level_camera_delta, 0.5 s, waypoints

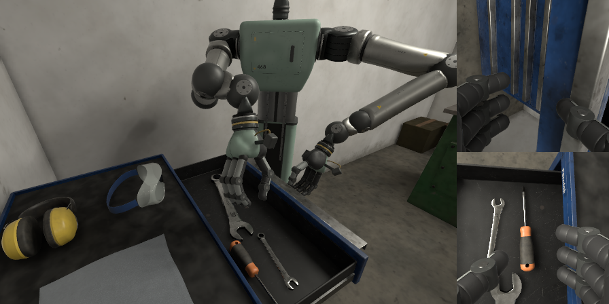R 42 333 410, 6 87 -48, -83 -22 -52, 45, tips 0 -32 145, 23 30 147, 0 31 147, -23 31 147. L 220 495 654, -62 71 -34, -62 -71 -33, 44, tips 0 32 145, 23 -30 147, 0 -30 147, -23 -30 147. Camera 540, -1 47 88, 100 3 0

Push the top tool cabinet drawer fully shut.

R500501499500500500501t500500500i500500500m500500500r500500500 L418498454500500500502t500503501i500500500m500500500r500500500
